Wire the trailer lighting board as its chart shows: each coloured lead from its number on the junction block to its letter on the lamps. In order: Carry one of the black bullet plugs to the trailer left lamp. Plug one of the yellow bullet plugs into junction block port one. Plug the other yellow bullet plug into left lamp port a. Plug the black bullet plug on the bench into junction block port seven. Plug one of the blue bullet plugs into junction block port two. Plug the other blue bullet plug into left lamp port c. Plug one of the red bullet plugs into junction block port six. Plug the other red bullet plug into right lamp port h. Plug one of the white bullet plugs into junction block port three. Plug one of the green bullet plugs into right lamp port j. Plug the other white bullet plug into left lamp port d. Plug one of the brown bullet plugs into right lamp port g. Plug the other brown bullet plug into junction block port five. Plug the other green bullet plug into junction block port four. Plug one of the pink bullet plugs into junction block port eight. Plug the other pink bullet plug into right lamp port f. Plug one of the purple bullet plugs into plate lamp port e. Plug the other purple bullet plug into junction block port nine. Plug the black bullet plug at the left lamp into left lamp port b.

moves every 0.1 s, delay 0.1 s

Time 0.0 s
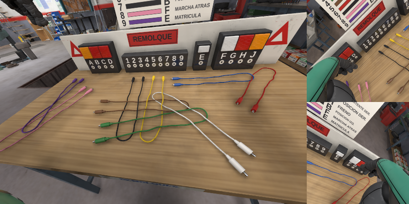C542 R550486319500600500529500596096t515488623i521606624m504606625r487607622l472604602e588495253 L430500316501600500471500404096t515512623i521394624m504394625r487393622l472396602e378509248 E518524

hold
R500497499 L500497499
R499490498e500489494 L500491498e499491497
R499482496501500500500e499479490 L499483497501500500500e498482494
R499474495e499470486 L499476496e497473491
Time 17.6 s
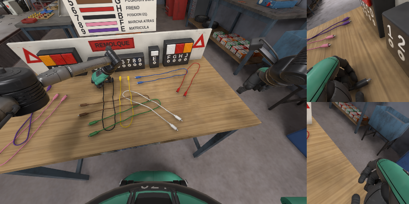C552 R588579329483596520576500564012t517527606i517567607m506543574r490540566l479539560e629532235 L426613375493596526596499528012t518472605i517434607m506457575r490460566l478461559e419548296 E500546

hold
Lt500503502
Lt501496501i501505500
Lt501496500
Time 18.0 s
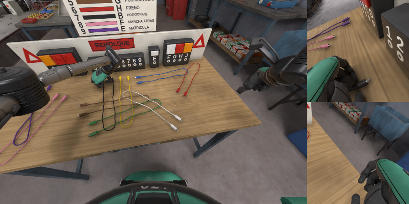C552 R588579329483596520576500564012t517527606i517567607m506543574r490540566l479539560e629532235 L426613376493597525596499528012t516472607i517433608m506457575r490460566l478461559e419548296 E500546

Li500505500
Li500505500
Lt501498500i501505500
Li501505499
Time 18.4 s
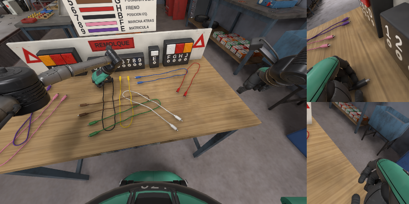C552 R588579329483597520576500564012t517527606i517567607m506543574r490540566l479539560e629532235 L427613376493597525596499528005t517468606i518439608m506457574r490460566l478461559e419548296 E500546

Lt500497500i500505499
Lt500501500i500501499
Lt501493497i502507496m500500498r500500498l500499499
Lt502485492i503514491m500500497r500500497l501499497
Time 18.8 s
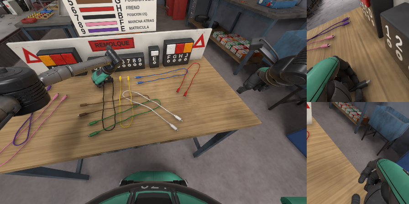C552 R588579329483597520576500564012t517527606i517567607m506543574r490540566l479539560e629532235 L427613376493597525596499528003t518467606i518442608m506457574r490460566l478461559e419548296 E500546

L499500499t503479488i504519487m500500497
L499497499t502481489m500500497r500500497
L500494499t502482490i503517489m500500497r500500497l500500498
L501490499t502486493i503514493m500500497l500500498
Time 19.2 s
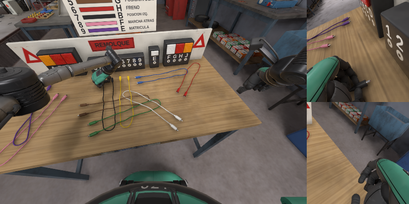C552 R588579329483597520576500564012t517527606i517567607m506543574r490540566l479539560e630532235 L426613375493597525596500528000t518465605i519444607m506457571r490460563l479460557e419548295 E500546

L501485498t501491496i502510496m500500497r500500497l500500498
L501481497t501492496i502509495m500500497r500500497l501499498
L501478497m500500497l500499498
L500477497m500500497r500499497l500499498
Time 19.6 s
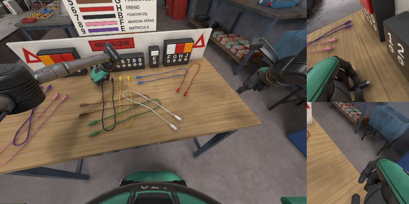C552 R588579329483597520576500564012t517527606i517567607m506543574r490540566l479539560e630532235 L427608375493597525596500528000t518465606i520444608m506457567r490460560l479460554e417545295 E500546

L500481498
Lm500499498l500499498
hold
Lr500499499
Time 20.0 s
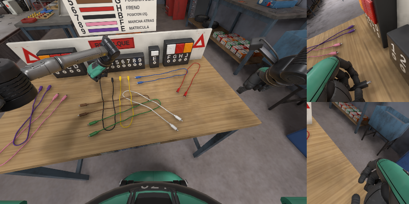C552 R588579329483597520576500564012t517527606i517567607m506543574r490540566l479539560e630532235 L427601374493597525596500528000t518465606i520444608m506456564r490459557l478459551e415542295 E500546

hold
hold
Lm500499499r499498499
L498496499
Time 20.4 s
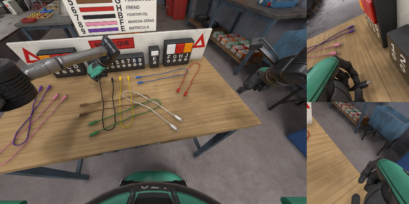C552 R588579329483597520576500564012t517527606i517567607m506543574r490540566l479539560e630532235 L427601374493597525596500528001t518465606i520444608m506456564r490458556l478458551e415542295 E500546

L493489497
L482483493
L468482487501501500500
L456485482502502500500
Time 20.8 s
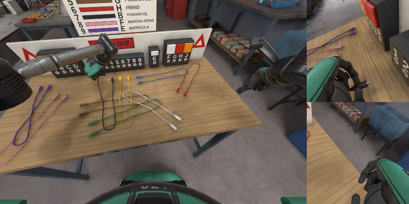C552 R588579329483597520576500565012t517527606i517567607m506543574r490540566l479539560e629532235 L422597372493596525596500528001t518465606i520444608m506455563r490457556l478458551e408540291 E500546

L450488479502502501500t502490495i501510494
L449492479502502501500t502488494i501512493
L449494479t502486492i501514491
L449495479501502500500i500515491
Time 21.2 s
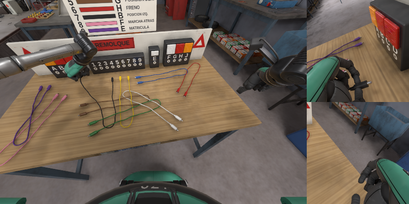C552 R588579329483597520576500565012t517527606i517567607m506543574r490540566l479539560e630532235 L406593365493596528597500525001t518465606i522444608m506455563r490457556l478458551e396537282 E500546

L449496479501502500500t502490495i502510494m500500499
L449497479502502500500t501491496i502509495
L449498479502501501500
L449499479502501501500m500500501
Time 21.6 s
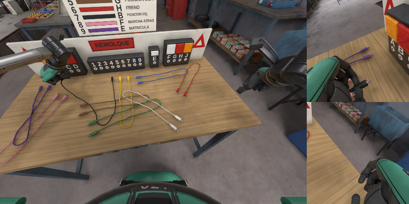C552 R588579329483597520576500565012t517527606i517567607m506543574r490540566l479539560e630532235 L383591356493595531597499522001t519465606i519444608m506455562r490457556l478458551e382536265 E500546

L449500479
L452500480501501500500
L461500483501501500500
L471500487
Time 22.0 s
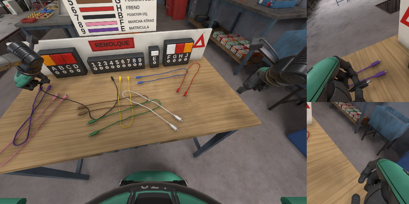C552 R588579329483597520576500564012t517527606i517567607m506543574r490540566l479539560e630532235 L365591349493594533598500521001t518466606i519444608m506455563r490457556l478458551e377535255 E500546

L481500492
L489500496
L495500498
hold
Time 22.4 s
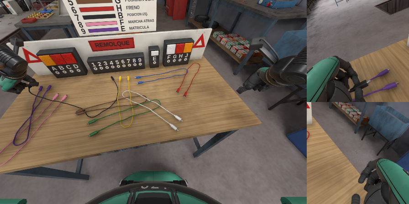C552 R588579329483597520576500564012t517527606i517567607m506543574r490540566l479539560e630532235 L356591345493594533598500521001t518466606i519444608m506455563r490457556l478458551e375535250 E500546

hold
hold
L500499500500501500500 B502499500
B508495500
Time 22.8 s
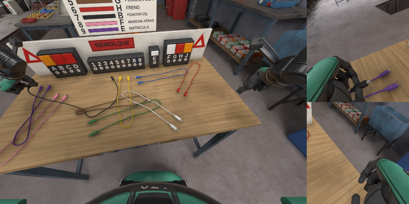C552 R588579329483597520576500564012t517527606i517567607m506543574r490540566l479539560e630532235 L356591345493594533598500521001t518466606i519444608m506455563r490457556l478458551e376535250 E500546

B517489500
B526483500
B533479500
B537476500
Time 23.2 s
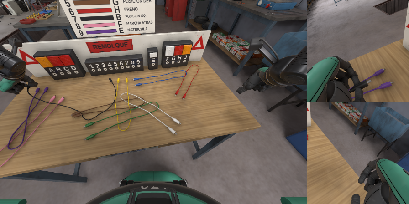C552 R588578329483596520576500564012t517527606i517567607m506543574r490540566l479539560e630532236 L356591345494594534598499520001t518466606i519444608m506455563r490457556l478458551e376535250 E500546

B537476500
B533479500
B526484499
B517489499
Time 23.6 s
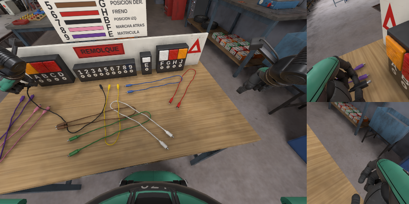C552 R588579329483597520576500564012t517527606i517567607m506543574r490540566l479539560e629532234 L355591345493594533598500520001t518465606i519444608m506455563r490457556l478458551e375535249 E500546

hold
hold
hold
hold
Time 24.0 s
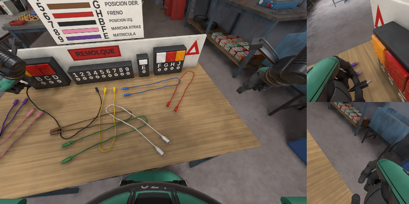C552 R588579329483597520576500564012t517527606i517567607m506543574r490540566l479539560e629532234 L356591345493594533598500520001t518465606i519444608m506455563r490457556l478458551e375535249 E500546

hold
hold
hold
hold
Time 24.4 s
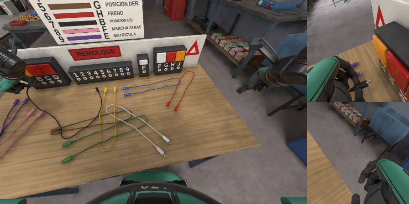C552 R588579329483597520576500564012t517527606i517567607m506543574r490540566l479539560e629532234 L356591345493594533598500520001t518465606i519444608m506455563r490457556l478458551e375535249 E500546

L500507497
L500515497
L500521497
L499521499
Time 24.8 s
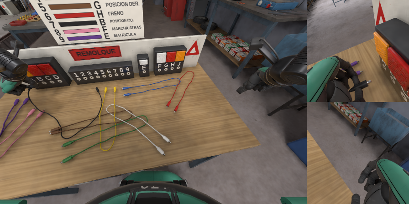C552 R588579329483597520576500564012t517527606i517567607m506543574r490540566l479539560e630532235 L356594345493594534598500520001t518465606i519444608m506455563r490457556l478458551e375535249 E500546

L500516501
L500511501
hold
hold
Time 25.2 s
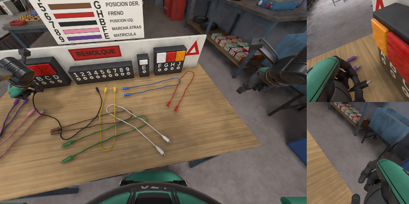C552 R588579329483597520576500564012t517527606i517567607m506543574r490540566l479539560e630532235 L356601345493594534598500520001t518465606i519444608m506455563r490457556l478458551e376537250 E500546

hold
hold
L498502507498499500500
L496504514495498499500
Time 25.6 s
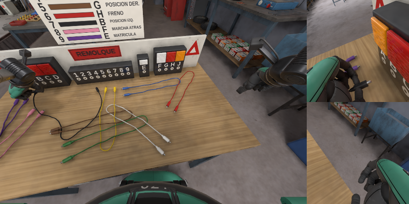C552 R588579329483597520576500564012t517527606i517567607m506543574r490540566l479539560e630532235 L356601345493594534598500520001t518465606i519444608m506455563r490457556l478458551e376537250 E500546

L495505520493498498500
L495505520493498499500t502491495i501509495
L495504517494498499500t502489494i501510494
L497502513t502491495i501509495
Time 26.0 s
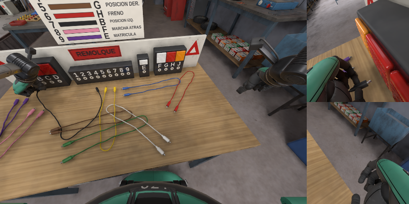C552 R588579329483597520576500564012t517527606i517567607m506543574r490540566l479539560e630532235 L354604352494597525597500523001t519466606i519444608m506455563r490457556l478458551e381539263 E500546

L497500509
L499499507t501491495
L499499506
L499499507
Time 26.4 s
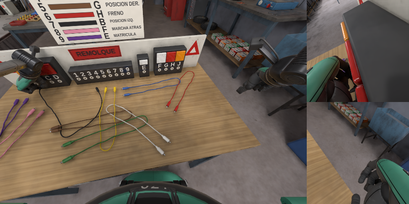C552 R588579329483597520576500564012t517527606i517567607m506543574r490540566l479539560e630532235 L353604355495597523597500524001t519466606i519444608m506455563r490457556l478458551e383539266 E500546

L498500507
L499500507
Lt501489494i502511494
Lt502487493i503513492
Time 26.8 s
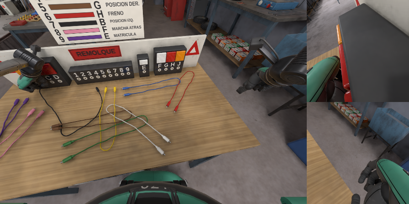C552 R588579329483596520576500564012t517527606i517567607m506543574r490540566l479539560e629532235 L352604357495597523597500524001t518465605i519444608m506455563r490457556l478458551e384540269 E500546

Lt502485492i503515491
Lt503483490i504517489
Lt503481488i504518487
Lt504480488i504519487
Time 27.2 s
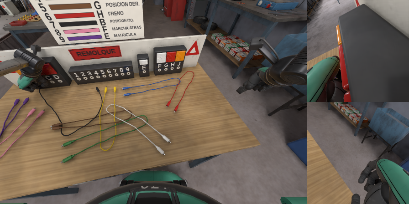C552 R588579329483596520576500564012t517527606i517567607m506543574r490540566l479539560e629532235 L352604358494597523597500524001t517465605i519444608m506455563r490457556l478458551e384540269 E500546

L501500501
L501500498
L502500495
L503499490
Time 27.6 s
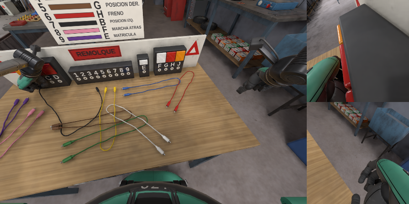C552 R588579329483597520576500564012t517527606i517567607m506543574r490540566l479539560e630532235 L352604357495597523597500524000t518465605i519444608m506455563r490457556l478458551e384540267 E500546

L504497481503501501500t502484491i503516490m500500499
L505494474506502502500t501489494i502512493m500500498r500499499l500499499
L506493472508503502500t501492496i501509495m500500499r500500499
L507494477507502501500t502489494i502511493
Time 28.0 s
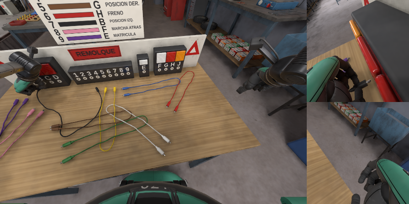C552 R588579329483597520576500564012t517527606i517567607m506543574r490540566l479539560e630532235 L354602349493596528598501522001t518465606i520444608m506455562r490456555l478458550e378538255 E500546

L504497487505501500500t502487493i502513492m500500501l500501501
L502499496t502485491i503515490r500500501
Lt501489495i502511494r500499500
Lt501491496i502509495l501500500
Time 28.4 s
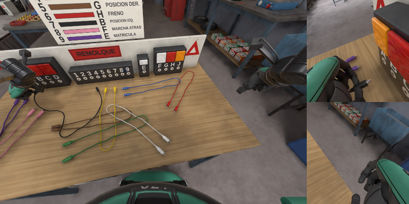C552 R588579329483597520576500564012t517527606i517567607m506543574r490540566l479539560e630532235 L355601345493594534598500521001t518465606i519444608m506455562r490457555l477458551e376537250 E500546

Lr500500499
Li502509495r500501500
hold
hold
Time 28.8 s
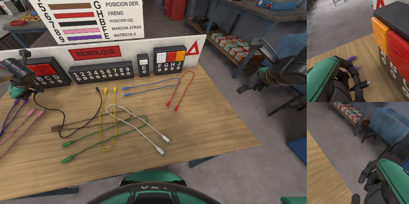C552 R588579329483597520576500564012t517527606i517567607m506543574r490540566l479539560e630532235 L355601345493594534598500521001t518465606i521444608m506455562r490456555l478458550e376537250 E500546

L499501504497501499500
L497503509494502499500
L496504513492502499500
L496505513492501499500
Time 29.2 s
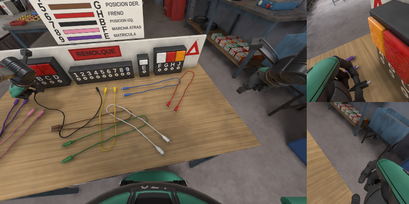C552 R588579329483597520576500564012t517527606i517567607m506543574r490540566l479539560e630532235 L355602346494595531598499519001t518465606i521444608m506455562r490457555l478458550e377537253 E500546

L497504510494501499500
L498502507
L499500504499500500500
hold
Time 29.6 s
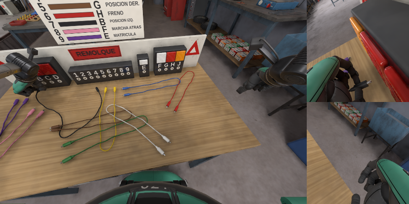C552 R588579329483597520576500564012t517527606i517567607m506543574r490540566l479539560e630532235 L354604350496597523598500518001t518465606i521444608m506455562r490457555l478458550e380539260 E500546

hold
hold
L498500504498497500500
L497500509497495500500
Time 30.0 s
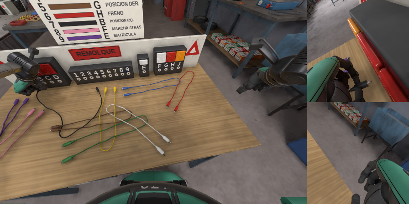C552 R588579329483597520576500564012t517527606i517567607m506543574r490540566l479539560e630532235 L354603351496597522598500518001t518465606i521444608m506455562r490457555l478458550e380539260 E500546

L498500511
L498500509499498500500
L498500506
L499501505
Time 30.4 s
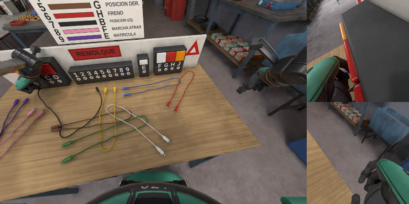C552 R588579329483597520576500564012t517527606i517567607m506543574r490540566l479539560e630532235 L353604354495598519597500523001t518465606i521444608m506455562r490457555l478458550e383540266 E500546

L499501504
L500500504
hold
L500497501
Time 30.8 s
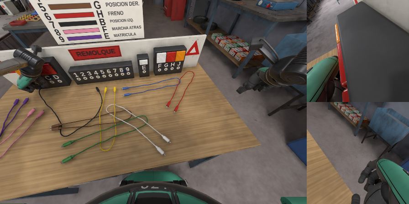C552 R588579329483597520576500564012t517527606i517567607m506543574r490540566l479539560e630532235 L352604356495598519597500523001t518465606i521444608m506455562r490457555l478458550e385540268 E500546

L499496500
hold
L499499501t503491495
L500501502
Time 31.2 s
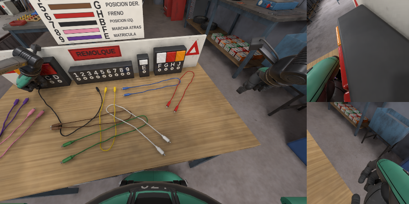C552 R588579329483597520576500564012t517527606i517567607m506543574r490540566l479539560e630532235 L352603356495598519597500523001t518465606i521444608m506455562r490457555l478458550e385540269 E500546

L500501504
L499501506t502488494i500511493
Lt503486492i501513491
Lt504484491i501515490
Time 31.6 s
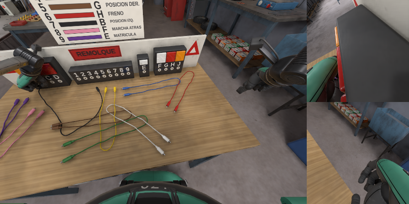C552 R588579329483596520576500564012t517527606i517567607m506543574r490540566l479539560e629532235 L352603357495598519597500523001t517465606i520444608m506455562r490457555l478458550e385540270 E500546

Lt505482490i502517489
L500500504t505480488i504518488
Li504519487
L500500503t505480487
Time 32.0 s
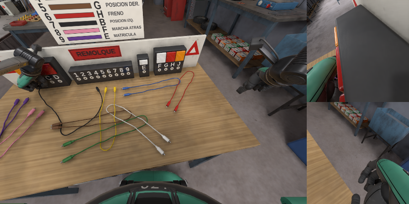C552 R588579329483596520576500564012t517527606i517567607m506543574r490540566l479539560e629532235 L352603358495598519597500523001t517465606i519444608m506455562r490457555l478458550e385540270 E500546

L500500500
L501500497
L501501493
L503499486502501500500t503482489i504517488
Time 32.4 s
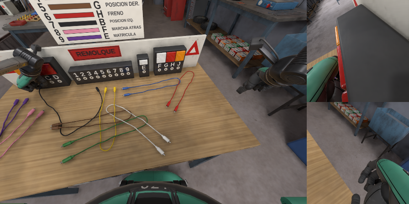C552 R588579329483597520576500564012t517527606i517567607m506543574r490540566l479539560e630532235 L352604356495598519597500523000t519465605i519444608m506455562r490457555l478458550e384540268 E500546

L505496477506501501500t502486492i503513491m500500499
L507494473509502502500t501490495i502509494r500499499l500499499
L508494474511502502500i502510494
L506495481508502501500t501487493i502513492l500500501
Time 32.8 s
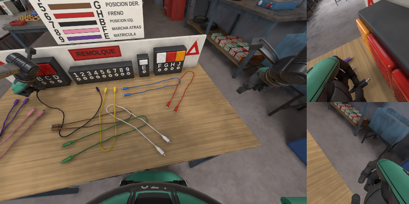C552 R588579329483597520576500565012t517527606i517567607m506543574r490540566l479539560e630532235 L355602347493595530598500521001t520465606i519444608m506455561r490456555l478457550e377538254 E500546

L503498491504501500500t501485491i503515491m500500501r500500501
L501500498t502485492i503514491l501501501
Lt501490495i500511494
Lt501491496i501509495
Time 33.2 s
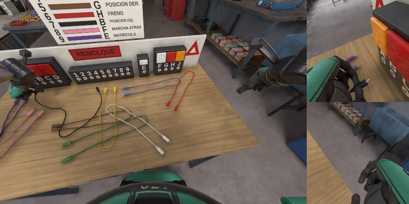C552 R588579329483597520576500564012t517527606i517567607m506543574r490540566l479539560e630532235 L356601345493594534598500520001t520465606i519444608m506455562r490456556l478458551e376537250 E500546

L500499500
L500499501
L499502504496502499500
L497504509492505499500
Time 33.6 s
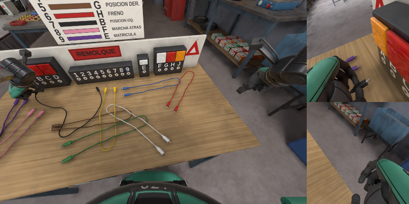C552 R588579329483597520576500564012t517527606i517567607m506543574r490540566l479539560e630532235 L355601345493594533598500520001t520465606i519444608m506455562r490456556l478458551e376537251 E500546

L496506512489507498500
L496505513489507498500e508500520
L497504511491505499500e508499519
L497502508494504500500t500490495i502510495
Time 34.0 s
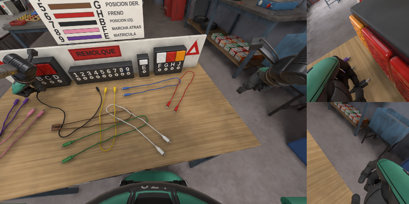C552 R588579329483597520576500564012t517527606i517567607m506543574r490540566l479539560e630532235 L354604349499598520599499511001t520465606i519444608m506455562r490456556l478458551e378538257 E500546

Lt500491495i502509495
L499500501
hold
hold
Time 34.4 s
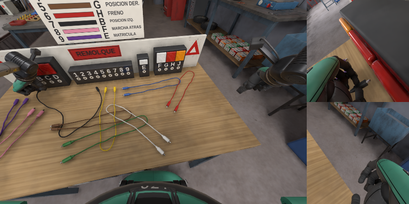C552 R588579329483597520576500564012t517527606i517567607m506543574r490540566l479539560e630532235 L353604350499599516600500509001t519465606i519444608m506455562r490456556l478458551e380538261 E500546

hold
L499500505500498500500
L498500510500497500500
L498500512
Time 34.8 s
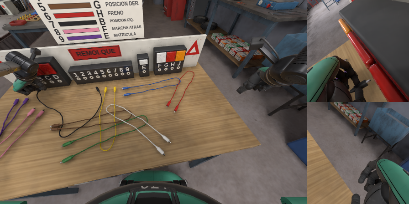C552 R588579329483597520576500564012t517527606i517567607m506543574r490540566l479539560e630532235 L353604352499599516599500511001t519465606i519444608m506455562r490456556l478458551e381538263 E500546

L498500509
L499500506
L499501505
L499501505
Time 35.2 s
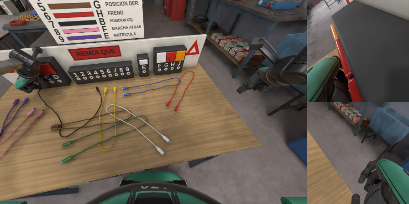C552 R588579329483597520576500564012t517527606i517567607m506543574r490540566l479539560e630532235 L352604355498599516599500511001t519465606i519444608m506455562r490456556l478458551e383539266 E500546

L499500504
L500498502
L500497501
L500497501
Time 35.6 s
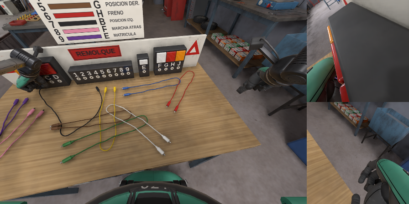C552 R588579329483597520576500564012t517527606i517567607m506543574r490540566l479539560e630532235 L352604356498599516599500511001t519465606i519444608m506455562r490456556l478458551e384539267 E500546

L500497500
L500499501
L500501502
L500501504
